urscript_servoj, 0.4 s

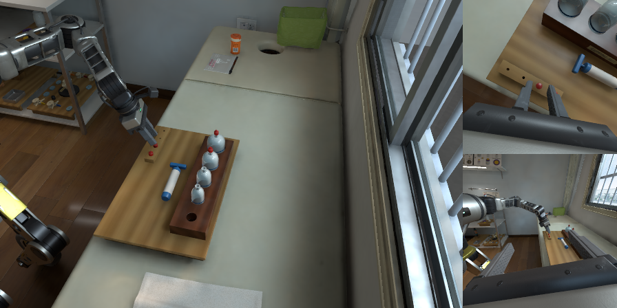R joints 42 26 -10 98 -61 87 -60, 423 -90 980, -17 98 -7, 95 18 25, 110. L joints 88 87 -98 118 -118 71 67, 417 433 761, 37 21 -90, 50 -87 0, 30. Torso joints 241. Base. Camera 973 -232 1510, -28 66 -69, 90 43 5
servoj([0.7334, 0.4468, -0.1723, 1.7120, -1.0731, 1.5220, -1.0488]) # right
rq_move(0) # right
servoj([1.5436, 1.5190, -1.7035, 2.0570, -2.0560, 1.2319, 1.1679]) # left
rq_move(184) # left
set_torso([0.241])
set_base([0.000, 0.000, 0.0000])

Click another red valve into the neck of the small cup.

servoj([1.4948, 1.5007, -1.7299, 2.0311, -2.1015, 1.1696, 1.1954]) # left
set_base([0.000, 0.000, -0.0001])
